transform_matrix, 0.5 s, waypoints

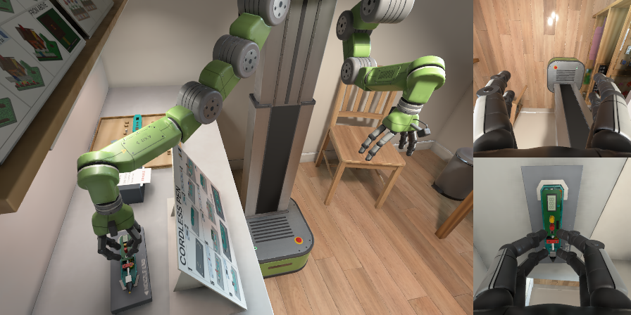R 447 -642 83, 14 1 -99, -14 99 -1, 13, tips 19 -15 147, 18 15 147, -18 14 146, -18 -14 147. L 348 171 239, 0 0 -100, 0 -100 0, 126, tips 18 74 147, 18 -74 147, -18 -74 147, -18 74 147. Base. Camera 891 -468 734, -75 20 -63, 22 97 5
right matrix: -0.980 -0.142 0.140 0.447 -0.141 0.990 0.014 -0.642 -0.141 -0.006 -0.990 0.083; gripper: 0.013; thumb: 0.019 -0.015 0.147; index: 0.018 0.015 0.147; middle: -0.018 0.014 0.146; ring: -0.018 -0.014 0.147
left matrix: 1.000 0.000 -0.002 0.348 0.000 -1.000 0.001 0.171 -0.002 -0.001 -1.000 0.239; gripper: 0.126; thumb: 0.018 0.074 0.147; index: 0.018 -0.074 0.147; middle: -0.018 -0.074 0.147; ring: -0.018 0.074 0.147
base: 0.000 0.000 0.000

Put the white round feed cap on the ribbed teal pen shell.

right matrix: -0.980 -0.142 0.140 0.446 -0.141 0.990 0.014 -0.642 -0.141 -0.006 -0.990 0.138; gripper: 0.016; thumb: 0.019 -0.016 0.147; index: 0.018 0.016 0.147; middle: -0.018 0.016 0.146; ring: -0.018 -0.016 0.147
left matrix: 1.000 0.000 -0.002 0.348 0.000 -1.000 0.001 0.172 -0.002 -0.001 -1.000 0.239
